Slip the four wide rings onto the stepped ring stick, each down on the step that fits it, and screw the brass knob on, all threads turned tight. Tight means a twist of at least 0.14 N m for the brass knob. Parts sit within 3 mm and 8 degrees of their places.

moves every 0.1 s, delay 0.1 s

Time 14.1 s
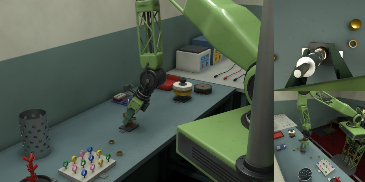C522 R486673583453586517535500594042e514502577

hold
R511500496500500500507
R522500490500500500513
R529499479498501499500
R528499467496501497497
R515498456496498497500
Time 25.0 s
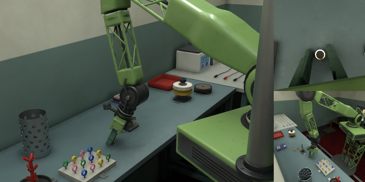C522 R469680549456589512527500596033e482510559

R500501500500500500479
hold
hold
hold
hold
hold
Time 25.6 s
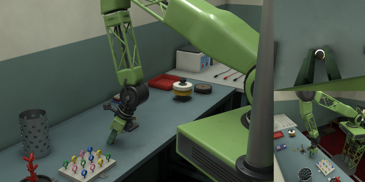C522 R469680549456589512527500596022e481510559

hold
hold
R501488501
R501475503
R504463508
R506458514
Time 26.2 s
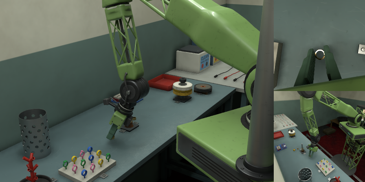C522 R469673550456589512527500596021e484505557

R510456522500501500500
R513458529500502500500
R515461534500502500500
R515462535500502500500
R515463535500502500500
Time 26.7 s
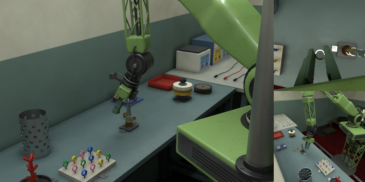C522 R476650565456589513529500596021e503480554

R516466536500503500500
R518479535500503500500
R518495532500503500500
R512510521
R506516508500502500500
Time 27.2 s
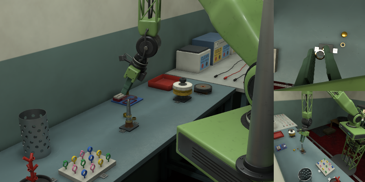C522 R485640583457589515534500594021e521469556

R502511501
hold
hold
R500500500
R500502500
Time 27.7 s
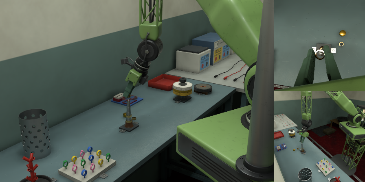C522 R486643583457589516535500594021e521473559

R500511500
R500521500
R500524500
R500520500
R500514500
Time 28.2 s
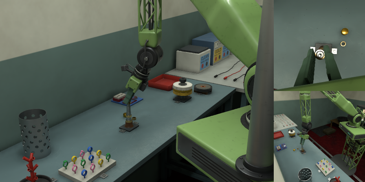C522 R486652583457589516535500594021e519479564

R500511500
R500506500
hold
hold
hold
R500504500
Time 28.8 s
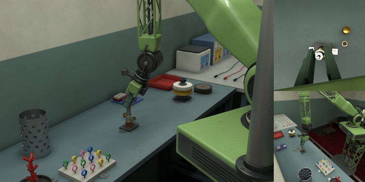C522 R486656583457589516535500594021e517484566

R500509500
R500511500
R500510500
R500507500
R500505500500500500516
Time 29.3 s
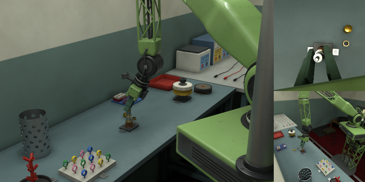C522 R486660583457589516535500594021e516488569

hold
hold
hold
hold
hold
R509500497
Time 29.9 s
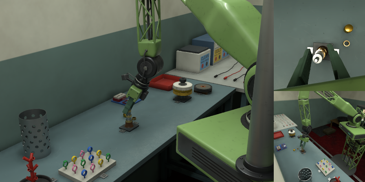C522 R486661583457589516535500594037e515489569

R519500494500500500508
R531500493
R536502495
R532506513500503500496
R522510531500507500491
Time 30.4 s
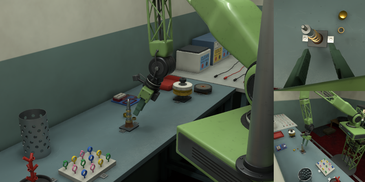C522 R500661581457589516536500593045e524489574

R508514540500507501500
R496515540501504501500
R483516533501502501500
R476517524501501501500
R477513515
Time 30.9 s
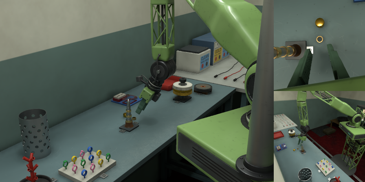C522 R501668599458588520543501590036e530497581

R483508508
R491503503501499500500
R497501501
hold
hold
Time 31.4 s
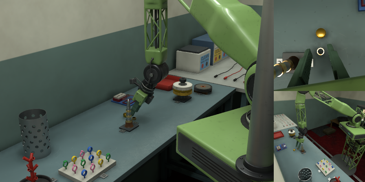C522 R493673604457588521543500590036e524502582

R499505501500500500497
R497510501500500500494
R497511501
R498509500
R499509500
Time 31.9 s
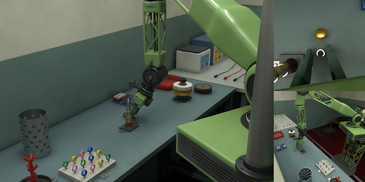C522 R492676604457588521543500590030e523505583

R499510500
R500507500
R500504500
hold
hold
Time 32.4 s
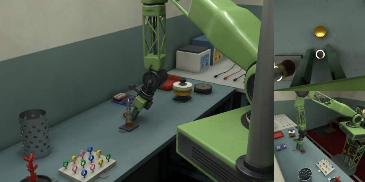C522 R492680604457588521543500590030e522509584

R500501501
R500501501500500500479
hold
hold
R500500500
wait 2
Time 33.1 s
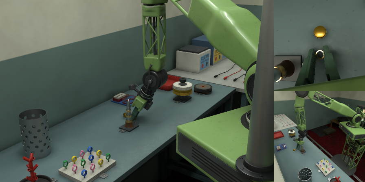C522 R492680604457588521543500590019e522509584

hold
hold
R500490500
R500479500
R500466499
R500459499
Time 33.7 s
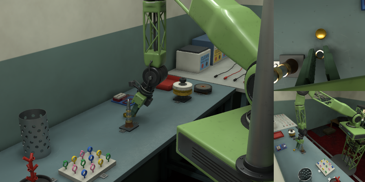C522 R492674604457588521543499590019e523505583

R499454498
R498452497
R495453493499502500500
R493455488499504500500
R489460481500505500500
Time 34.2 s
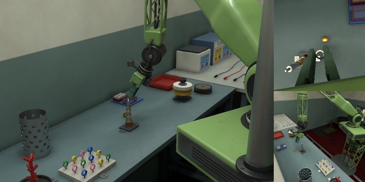C522 R490649602457588521545500589019e527482570

R488468475500506500500
R491487469500507500500
R497506467500507500500
R500515475500505500500
R501513484500503500500
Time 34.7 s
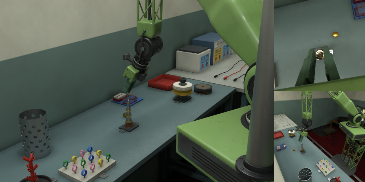C522 R486641587460588526555500583019e520470557

R501507492
hold
hold
R500500501
hold
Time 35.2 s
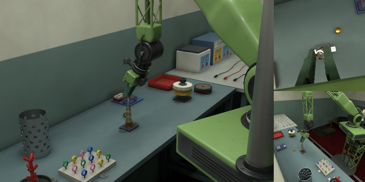C522 R487643584460588527556500583019e517473557

hold
R500505500
R500510500
R500511500
R500508500
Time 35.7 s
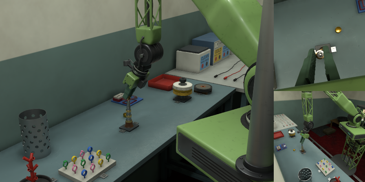C522 R486646584460588527556500583019e517475559

R500508500
R500508500
R500505500
hold
hold
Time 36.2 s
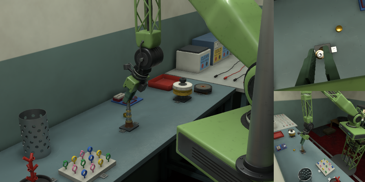C522 R487650584460588527556500583019e515479561

R500504500
R500508500
R500511500
R500510500
R500508500
R500504500500500500516
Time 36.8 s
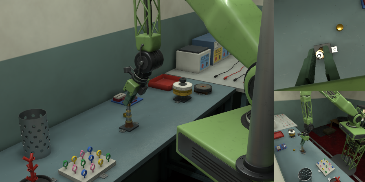C522 R487654584460588527556500583019e514482563

R500502500
hold
hold
hold
hold
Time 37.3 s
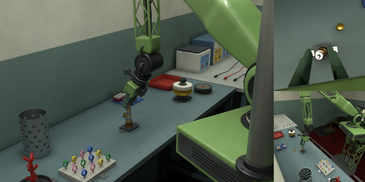C522 R487655584460588527556500583035e513484564

R508493496500500500504
R516487492500499500507
R520490492499490500500
R518499494499481499500
R517507497499475499500
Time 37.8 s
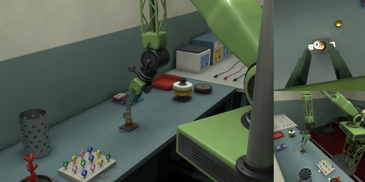C522 R493651581458588523548500588042e519480564

R515510498500472499500
R510514505502470499500
R503516512504469500503
R498514514506468500500
R496511512507467500500
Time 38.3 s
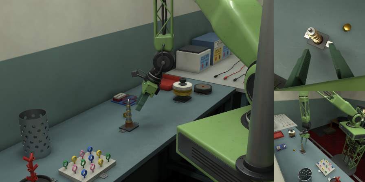C522 R498658584453588502496496600045e530486574

R494508510507466499500
R495507508508466498500
R496507508509467498500
R496506508509467498500
R496506509509466497500
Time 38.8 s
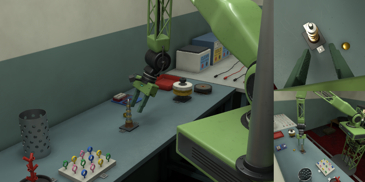C522 R496662589459591487437483576045e530491578

R495507510509466497500
R495507512510467497500
R495507513510467497500
R494507513510466496500
R493508513510467496500
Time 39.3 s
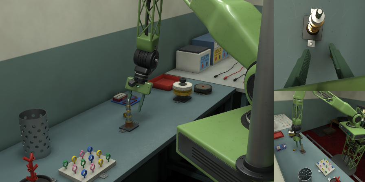C522 R493666595475595483404479520045e524494577

R493508514510467496500
R493507516510467496500
R492507517510466496500
R491507517509467496500
R491507516509468496500
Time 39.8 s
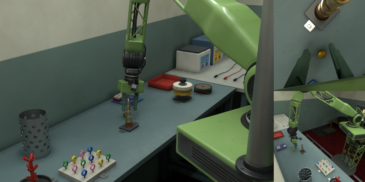C522 R489670604491599490411488456045e515498575

R492507515509471496500
R494505512507477496500
R495503509504484497500
R498502504502492499500
hold
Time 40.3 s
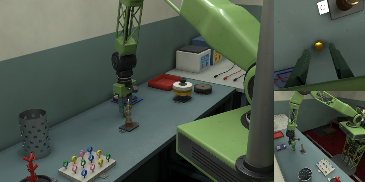C522 R485673610500600499438500422045e508502573

hold
hold
R500505500500500500497
R500509500500500500496
R501511500
R501510499
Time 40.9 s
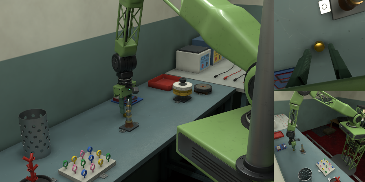C522 R486675610500600500438500421041e507504574

R500511500
R499511500
R500509500
R500506500
hold
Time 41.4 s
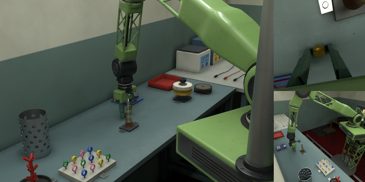C522 R486680610500600500438500422041e506508576

hold
R501500500500500500477
hold
R500500500
hold
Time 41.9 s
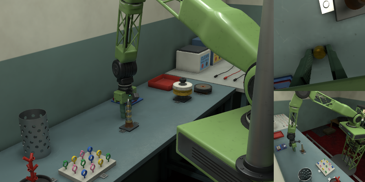C522 R486681610500600500438500422027e506509576

hold
hold
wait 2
R500489498
R500478496500499500500
R501471493500490500500
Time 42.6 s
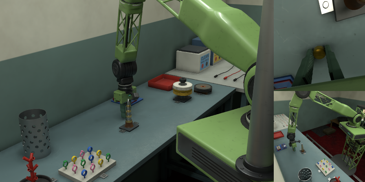C522 R486680610500600500438500422027e506508576

R501470491500479500500
R501468488500472500500
R501464487500469500500
R501463485500468500500
R501463484500467499500
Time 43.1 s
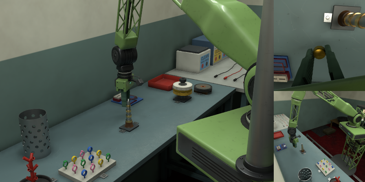C522 R486662605500600500473500404027e509492568

R502464483500467499500
R502466483499467500500
R503471481499467500500
R504477478500468500500
R504485474500470500500
